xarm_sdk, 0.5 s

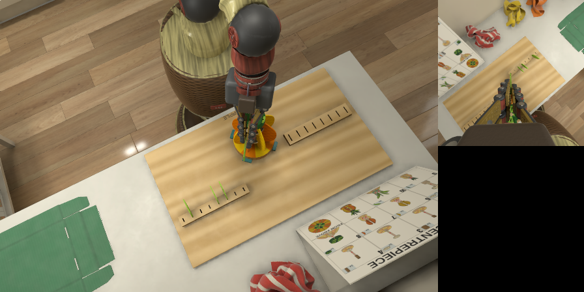R 503 67 308, 29 -10 -95, -31 -95 0, 2. Camera 780 29 1028, -34 -4 -94, 12 99 -8
arm.set_servo_cartesian([502.8, 66.7, 308.0, 179.8, -17.5, -18.1])
arm.set_gripper_position(10)

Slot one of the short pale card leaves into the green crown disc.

arm.set_servo_cartesian([467.1, 111.2, 354.9, 179.8, -16.4, -69.4])
arm.set_gripper_position(0)
